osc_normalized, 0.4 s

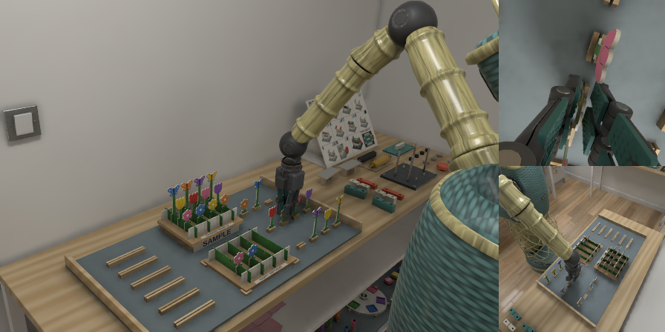R 683 -425 67, 1 1 -100, -99 17 -1, 14. Base. Camera 53 749 833, 50 -75 -42, -82 -57 5

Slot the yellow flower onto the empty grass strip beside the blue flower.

[-0.003, 0.003, -0.010, 0.000, 0.000, 0.000, 1.00, 0.000, 0.000, 0.000]
